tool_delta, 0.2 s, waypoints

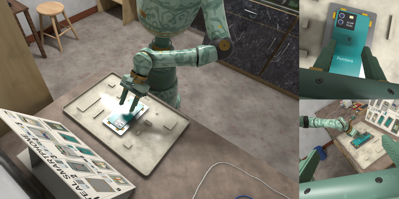R -261 312 959, 45 30 -84, -89 10 -44, 110. L -54 678 530, -32 85 -42, -79 0 61, 46. Camera 748, 5 77 64, 100 -6 0

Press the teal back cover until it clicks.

R500500500500500500500 L506499425501499499544
